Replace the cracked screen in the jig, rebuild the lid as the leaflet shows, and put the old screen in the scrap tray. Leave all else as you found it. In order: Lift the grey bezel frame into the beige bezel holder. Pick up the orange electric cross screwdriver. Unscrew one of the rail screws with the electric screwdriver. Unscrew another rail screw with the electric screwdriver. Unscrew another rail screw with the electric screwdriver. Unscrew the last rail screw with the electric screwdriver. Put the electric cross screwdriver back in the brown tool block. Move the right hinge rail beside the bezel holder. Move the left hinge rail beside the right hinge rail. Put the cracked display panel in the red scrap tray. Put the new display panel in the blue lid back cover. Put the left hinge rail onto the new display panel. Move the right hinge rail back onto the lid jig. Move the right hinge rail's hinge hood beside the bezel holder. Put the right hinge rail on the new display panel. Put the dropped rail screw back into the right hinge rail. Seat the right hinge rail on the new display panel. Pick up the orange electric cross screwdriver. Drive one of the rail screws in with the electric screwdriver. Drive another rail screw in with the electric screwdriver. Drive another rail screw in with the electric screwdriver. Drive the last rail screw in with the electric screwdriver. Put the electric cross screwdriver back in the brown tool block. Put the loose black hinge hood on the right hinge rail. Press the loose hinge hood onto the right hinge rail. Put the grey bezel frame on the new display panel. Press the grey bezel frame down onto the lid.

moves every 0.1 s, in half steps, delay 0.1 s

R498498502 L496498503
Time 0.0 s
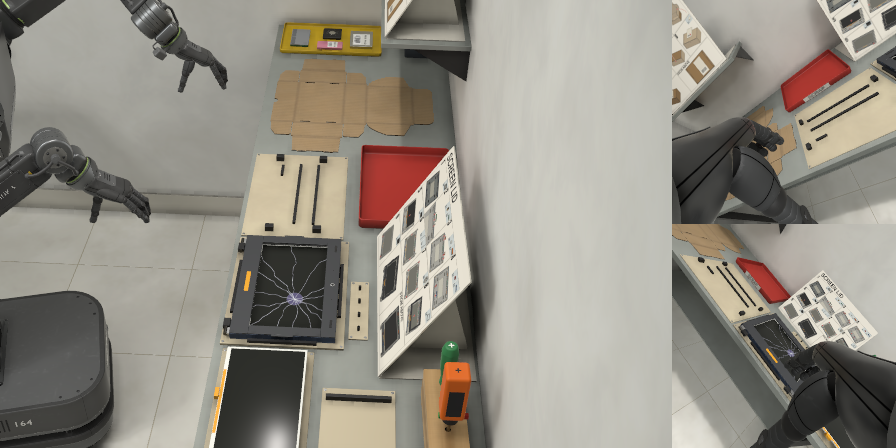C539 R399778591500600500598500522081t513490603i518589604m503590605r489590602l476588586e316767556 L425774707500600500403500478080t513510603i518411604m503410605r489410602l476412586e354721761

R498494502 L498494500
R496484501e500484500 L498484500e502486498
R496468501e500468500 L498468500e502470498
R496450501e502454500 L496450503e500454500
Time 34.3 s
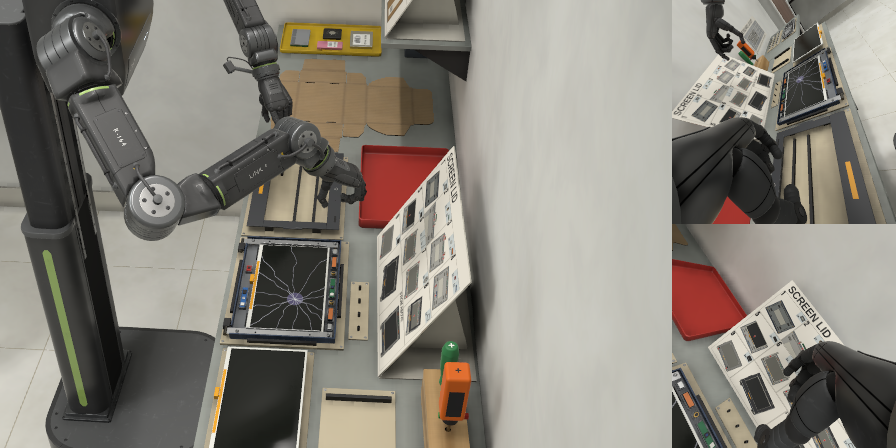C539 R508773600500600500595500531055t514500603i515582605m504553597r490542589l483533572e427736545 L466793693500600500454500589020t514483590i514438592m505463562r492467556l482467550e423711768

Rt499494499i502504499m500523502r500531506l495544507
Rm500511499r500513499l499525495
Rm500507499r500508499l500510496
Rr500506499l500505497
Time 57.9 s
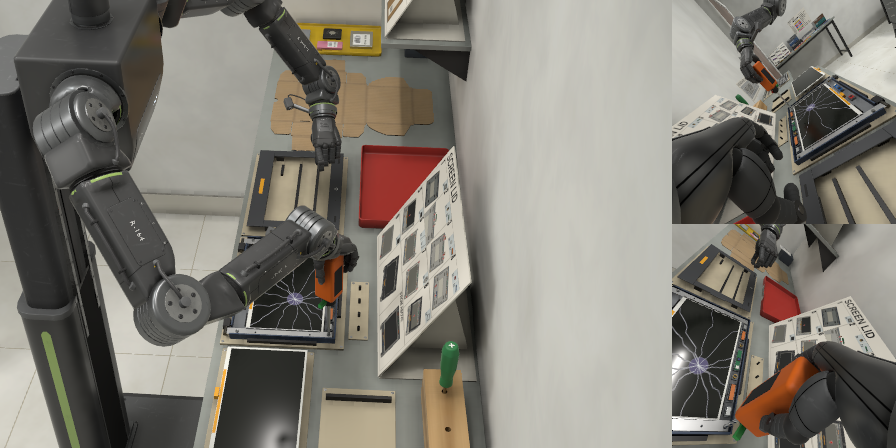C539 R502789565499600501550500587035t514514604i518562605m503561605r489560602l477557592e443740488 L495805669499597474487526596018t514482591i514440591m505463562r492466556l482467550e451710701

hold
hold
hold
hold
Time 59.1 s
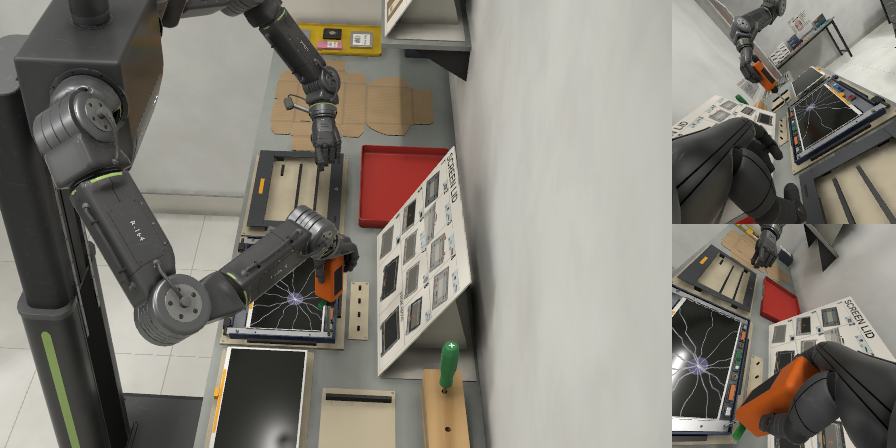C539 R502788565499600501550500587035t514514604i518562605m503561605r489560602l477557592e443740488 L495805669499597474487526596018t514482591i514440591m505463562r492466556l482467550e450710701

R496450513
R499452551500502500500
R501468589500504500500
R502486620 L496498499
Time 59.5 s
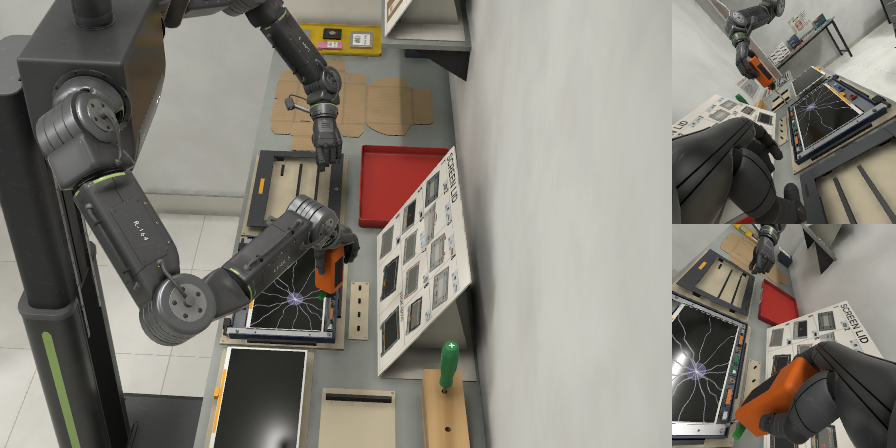C539 R502782569499600500550500586035t514514604i518562606m503562605r489560602l477557592e447740492 L495805669499597474487526596018t514482591i514440591m505463562r492466556l482467550e450710701

R505494631500504500500
R505496635500504500500
R505496633
R503496632500504498500
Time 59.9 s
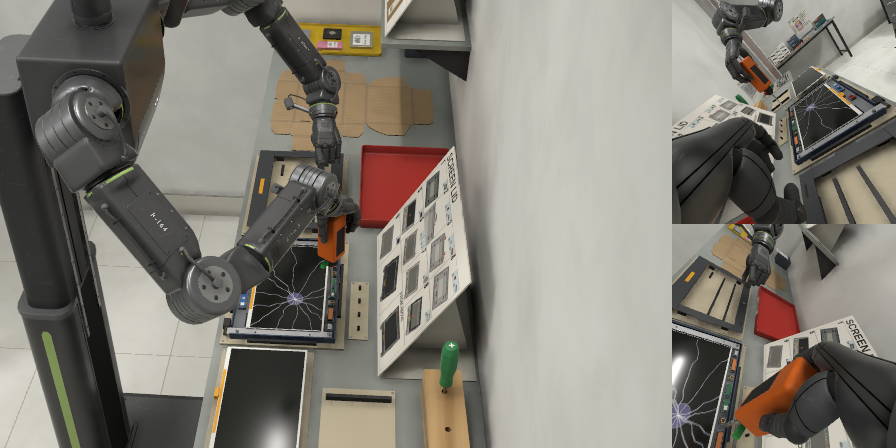C539 R503781589498600500552501585035t514514604i518562606m503562605r489560602l477557592e453743505 L495805669499597474487526596018t514482591i514440591m505463562r492466556l482467550e450710701

R503494632502506498500
R501494634
R503496634502504498500
R502498630500504498500e529472619
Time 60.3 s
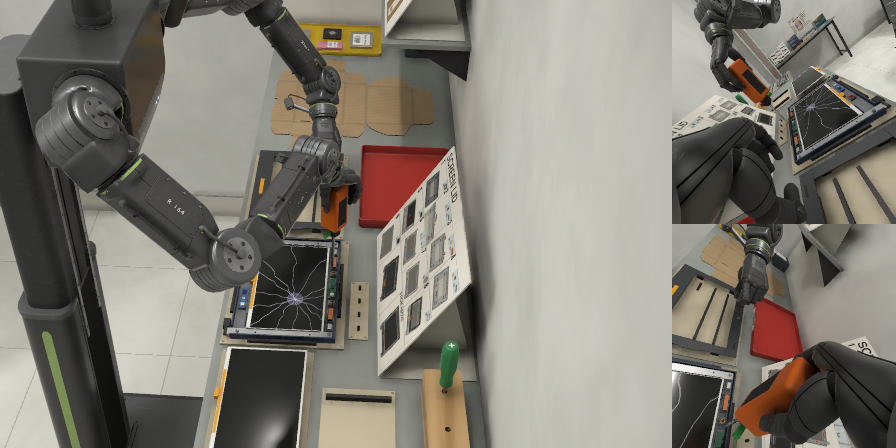C539 R504781615498600500555501584035t514514604i518562606m503562605r489560602l477557592e459745531 L495805669499597474487526596018t514482591i514440591m505463562r492466556l482467550e450710701

R502502620500504498500e536454605
R502514587e533454575
R501528551e521466547
R500526520502502500500e510482522
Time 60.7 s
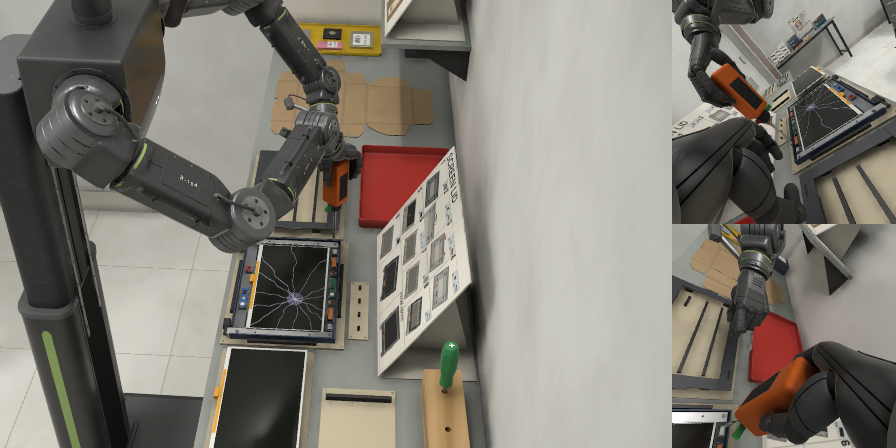C539 R505783634498600499556502583035t514514604i518562606m503562605r489560602l477557592e464738545 L495805669499596474487526596018t514482591i514440591m505463562r492466556l482467550e450710701

hold
hold
hold
hold
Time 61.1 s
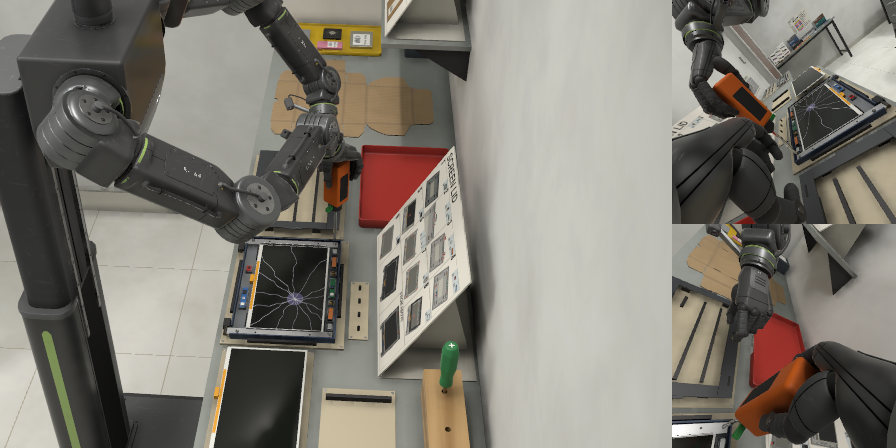C539 R505786636498600500557501582035t514514604i518562606m503562605r489560602l477557592e465737546 L495805669499597474487526596018t514482591i514440591m505463562r492466556l482467550e450710701

hold
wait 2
R497496494
hold
hold
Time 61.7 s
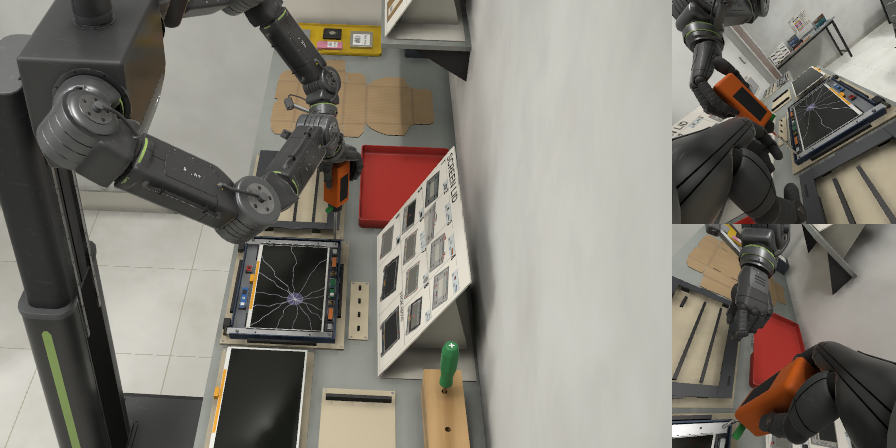C539 R505786635498600500557501582035t514514604i518562606m503562605r489560602l477557592e465737546 L495805669499597474487526596018t514482591i514440591m505463562r492466556l482467550e450710701

hold
R498506500
R498514500e503494507
R498520500e505492507
R498520498e507490505
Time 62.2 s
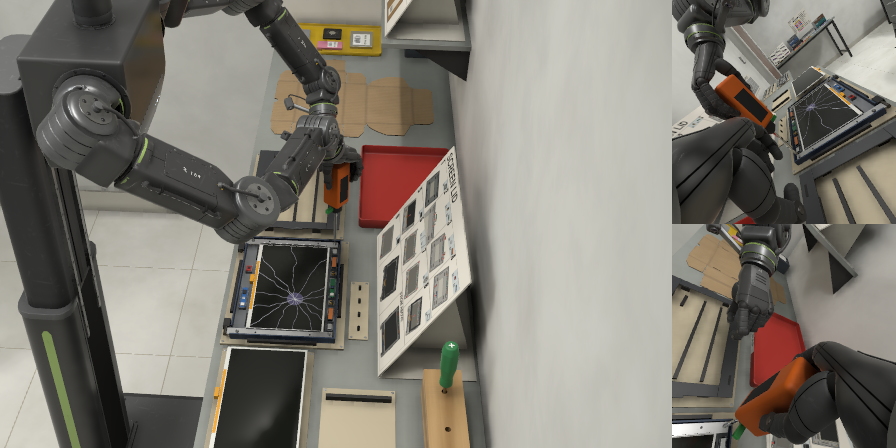C539 R505788636498600500557501582035t514514604i518562606m503562605r489560602l477557592e465737546 L495805669499597474487526596018t514482591i514440591m505463562r492466556l482467550e450710701

Re503494506
hold
R499510496
hold
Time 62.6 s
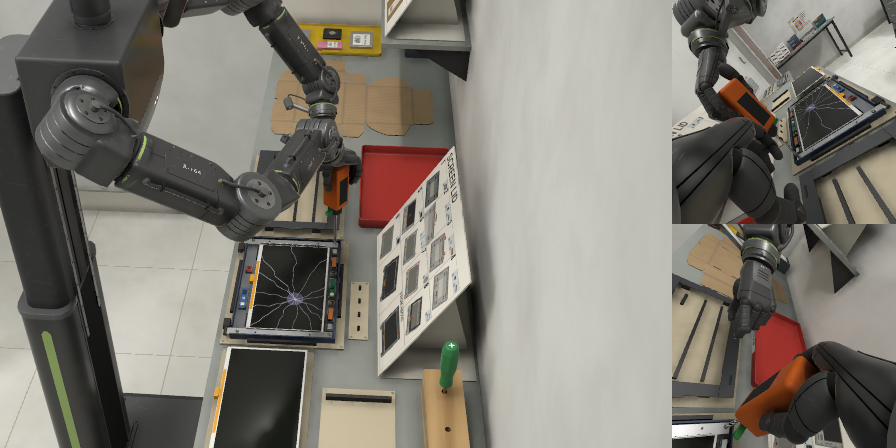C539 R505789636498600500557501582035t515514604i517562606m503562605r489560602l477557592e465736547 L495805669499597474487526596018t514482591i514440591m505463562r492466556l482467550e450710701

hold
hold
hold
hold
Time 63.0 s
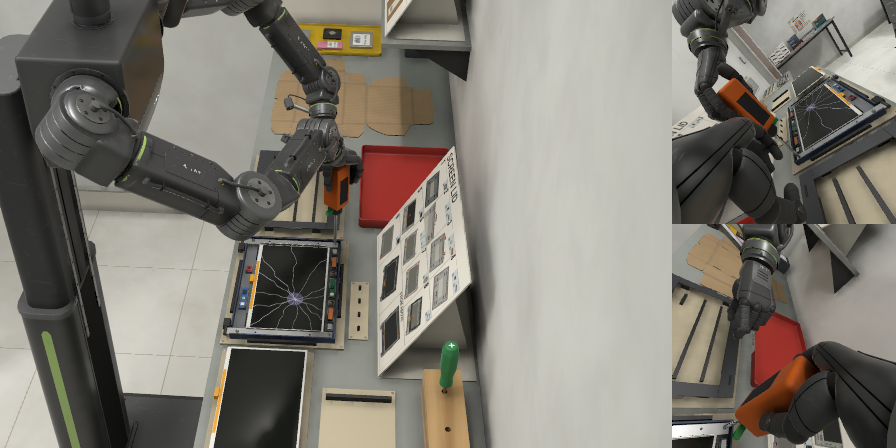C539 R505789636498600500557501582035t515514604i518562606m503562605r489560602l477557592e466736547 L495805669499597474487526596018t514482591i514440591m505463562r492466556l482467550e450710701

hold
hold
hold
hold
